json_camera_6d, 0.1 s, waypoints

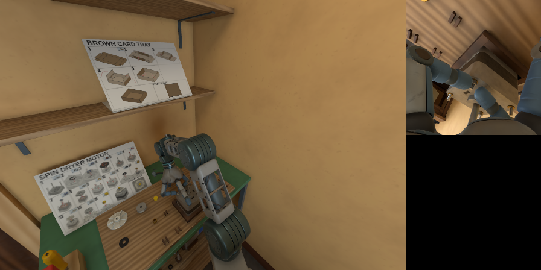R -123 307 730, 24 95 17, 80 -30 52, 11, tips 0 -15 127, 123 0 139, 0 15 127, -124 0 138. Base. Camera 728, 0 -87 -50
{"arm": {"position": [-0.123, 0.307, 0.730], "rotation": [-0.545, -0.013, 0.839, 0.803, -0.297, 0.517], "gripper": 0.011, "thumb": [0.000, -0.015, 0.127], "index": [0.123, 0.000, 0.139], "middle": [0.000, 0.015, 0.127], "ring": [-0.124, 0.000, 0.138]}, "base": [0.000, 0.000, 0.000]}

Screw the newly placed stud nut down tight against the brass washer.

{"arm": {"position": [-0.124, 0.307, 0.730], "rotation": [-0.545, -0.014, 0.838, 0.802, -0.299, 0.517], "gripper": 0.011, "thumb": [0.000, -0.015, 0.127], "index": [0.123, 0.000, 0.139], "middle": [0.000, 0.016, 0.127], "ring": [-0.123, 0.000, 0.139]}, "base": [0.001, 0.000, 0.000]}
